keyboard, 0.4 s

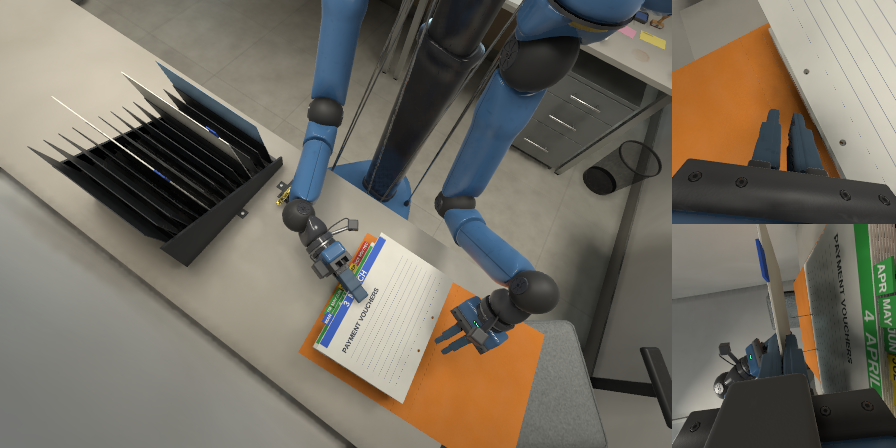R 124 658 101, 62 12 -77, -11 99 6, 6. L 318 679 3, -38 84 -37, -43 20 88, 13. Base. Camera 760, 10 92 37, 99 -11 0

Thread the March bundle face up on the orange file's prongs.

R> a1 f33 s1 x6
